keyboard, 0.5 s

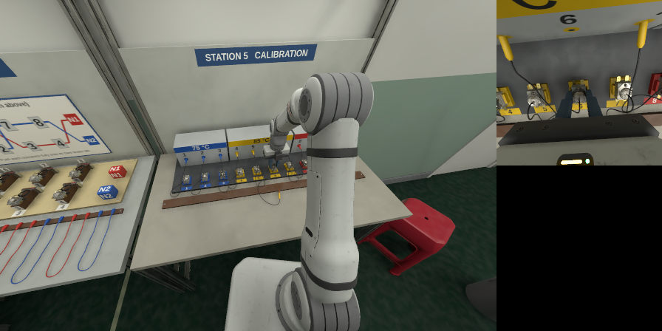R 127 594 569, 0 100 1, 98 0 18, 25. Base. Head 5 46. Camera 637, 0 72 69, 100 0 0

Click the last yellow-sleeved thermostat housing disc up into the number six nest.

> r6 z12
